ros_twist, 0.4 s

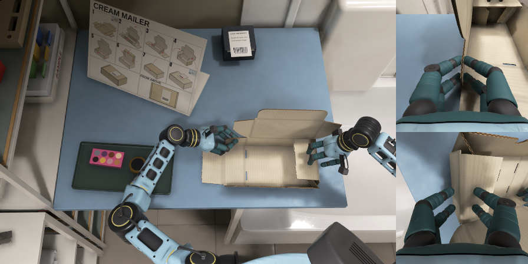R 467 -124 940, 0 33 -94, -4 94 33, 33, tips 19 -21 131, 19 28 131, -19 28 131, -19 -21 131. L 531 154 901, 17 -88 -44, -98 -17 -5, 0, tips 18 8 129, 19 -4 130, -19 -5 129, -19 8 130. Base. Camera -14 242 2159, 41 2 -91, 5 -100 0

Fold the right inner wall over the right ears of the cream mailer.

right_twist: {linear: {x: 0.009, y: 0.007, z: 0.052}, angular: {x: 0.05, y: -0.04, z: 0.00}}
right_gripper: {position: 0.014}
right_thumb: {thumb_x: 0.000, thumb_y: -0.007, thumb_z: 0.000}
right_index: {index_x: 0.000, index_y: -0.008, index_z: 0.002}
right_middle: {middle_x: 0.000, middle_y: -0.007, middle_z: 0.000}
right_ring: {ring_x: 0.000, ring_y: -0.005, ring_z: 0.000}
left_twist: {linear: {x: 0.001, y: 0.004, z: -0.003}, angular: {x: 0.00, y: 0.01, z: 0.01}}
left_gripper: {position: 0.000}
left_thumb: {thumb_x: 0.000, thumb_y: 0.002, thumb_z: 0.003}
left_index: {index_x: 0.000, index_y: 0.000, index_z: 0.000}
left_middle: {middle_x: 0.000, middle_y: 0.000, middle_z: 0.000}
left_ring: {ring_x: 0.000, ring_y: 0.000, ring_z: 0.000}
cmd_vel: {linear: {x: 0.000, y: 0.000}, angular: {z: 0.000}}
